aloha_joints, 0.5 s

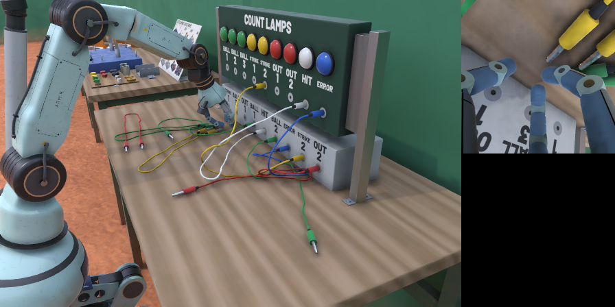R joints -20 8 98 -15 37 -77, 560 163 29, 41 6 -91, -25 97 -5, 27, tips 0 -35 147, 11 7 146, -13 8 147. Torso joints 18. Base. Camera 113 -923 473, 35 83 -43, 91 -41 -3
[-0.349, 0.143, 1.706, -0.260, 0.654, -1.340, 0.19, 0.000, -0.035, 0.147, 0.011, 0.007, 0.146, -0.013, 0.008, 0.147, 0.018, 0.000, 0.000, 0.000]

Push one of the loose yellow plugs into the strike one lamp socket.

[-0.360, 0.119, 1.780, -0.293, 0.605, -1.297, 0.19, 0.000, -0.036, 0.146, 0.013, 0.007, 0.147, -0.013, 0.008, 0.147, 0.018, 0.000, 0.000, 0.000]
